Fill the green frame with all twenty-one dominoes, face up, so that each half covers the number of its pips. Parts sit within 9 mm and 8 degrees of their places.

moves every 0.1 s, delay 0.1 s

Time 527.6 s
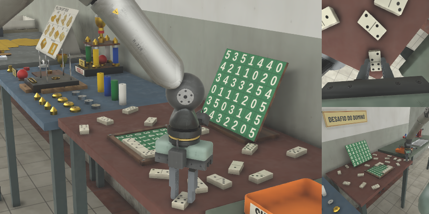C516 R511617476500600500590500457027e448494479

R499481502
R494479513500497500500
R489483526500492500500
R484489540499488500500e488484515
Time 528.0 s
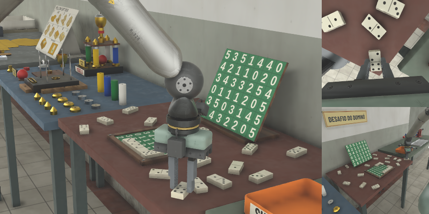C516 R510610478500600500591500459027e445489481

R479493550500486500500
R477496554500484500500
R477497555500484500500
R478498555500484500500
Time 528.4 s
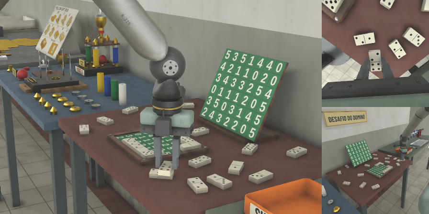C516 R502607498500600500598500479027e440483489

R477498554500484501500
R477499554500484501500
R478500554501485500500
R477501555501484500500
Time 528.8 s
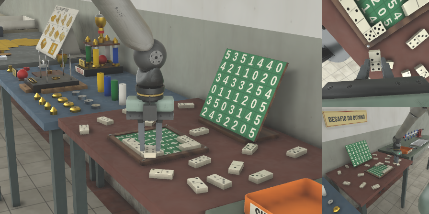C516 R492606522500600499600500503027e437479499

R477502554500484500500
R478503554500484500500
R478503553500485500500
R479504551500486500500
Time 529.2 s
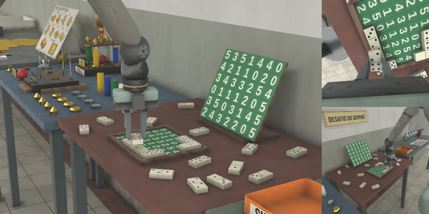C516 R482607546500600500596500527027e436479511

R481505546501487500500
R485505535501489500500
R490505524500492500500
R494504513
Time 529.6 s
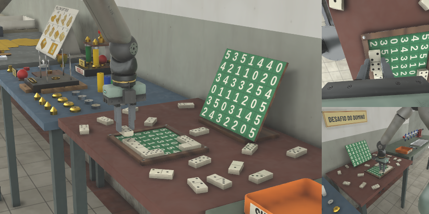C516 R474609566500600500589500545027e436481521

hold
hold
hold
R501508500
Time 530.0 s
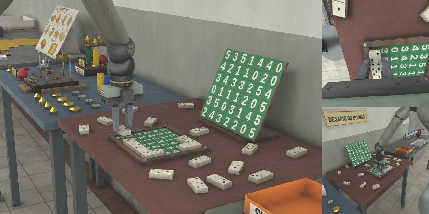C516 R472610569500600500588500548027e437482523

R501515500
R500513499
R500505497
R500501497
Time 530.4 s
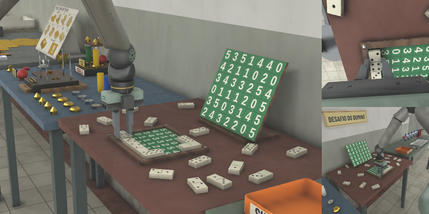C516 R472614569500600500588500548027e439484524

R500501499500500500510
R500500500500500500509
R500500500
hold
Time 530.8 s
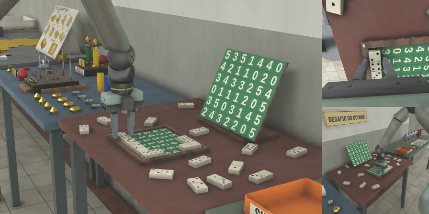C516 R472615568500600500588500548036e439484524

R500499500
R500492500
R502486498500501500504
R511490491500505500500
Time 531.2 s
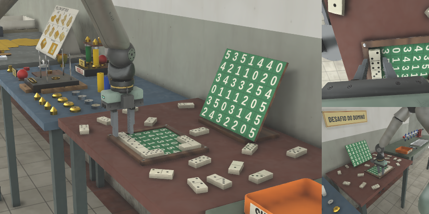C516 R473612568500600500588500548036e438483524

R523497482500511500500
R536498472500517500500
R545496465500522500500
R549496463500524500500
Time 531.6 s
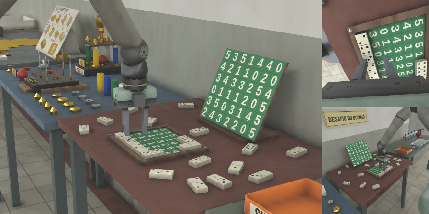C516 R484610559500600500595500530040e440483519

R549497463500524500500
R548498463500523500500
R549499462500523500500
R549500462500523500500
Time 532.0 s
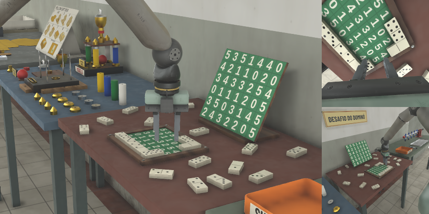C516 R506609542500600500600500494040e446488512

R549500463500523500500
R549501462500524500500
R548502462500524499500
R548503463499523499500
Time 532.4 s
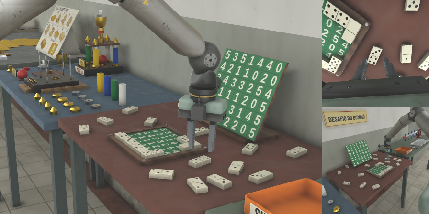C516 R528609525499600500591501459040e454498506

R548503463499523500500
R546504465500522500500
R542505468500520499500
R533506476500515499500
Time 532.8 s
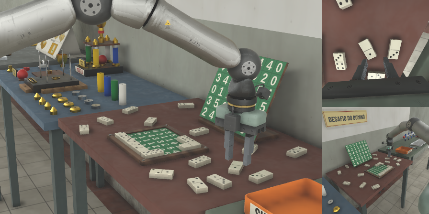C516 R548610510499600500572501431040e464516502

R523507484500510499500
R512504491500506499500
R505502497
hold
